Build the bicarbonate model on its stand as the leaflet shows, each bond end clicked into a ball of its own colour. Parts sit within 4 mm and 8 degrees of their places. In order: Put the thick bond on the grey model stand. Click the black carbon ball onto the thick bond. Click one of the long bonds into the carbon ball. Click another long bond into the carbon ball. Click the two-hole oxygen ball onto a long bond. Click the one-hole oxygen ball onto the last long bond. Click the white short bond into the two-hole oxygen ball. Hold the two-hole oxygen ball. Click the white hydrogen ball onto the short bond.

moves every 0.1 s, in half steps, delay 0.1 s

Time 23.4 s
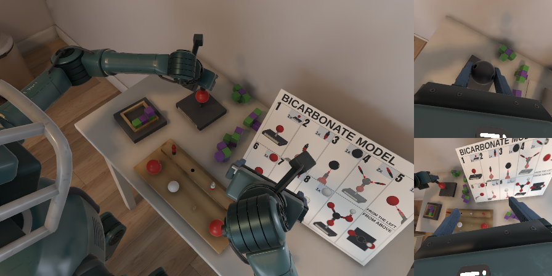C558 R537632305532573560586504449110e546642224 L507675406530579554588500452046e419650390

L500514500
L500520500
L500526500
L500528500
hold
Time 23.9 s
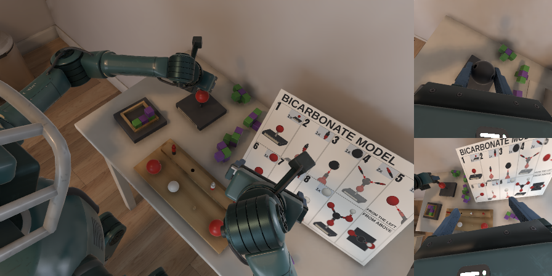C558 R536632305533573560586504449110e546642224 L507675406531577555588499453046e419651390

hold
L499516502
L499506502
L499500502
L500496500
L500494500
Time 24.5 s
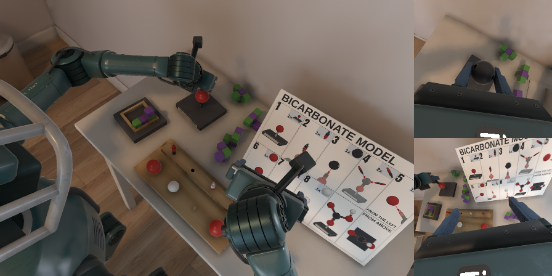C558 R537632305532573560586504449110e546643224 L508675406530579554588499452046e419650390

hold
hold
L500498500
L500500500501500498522
hold
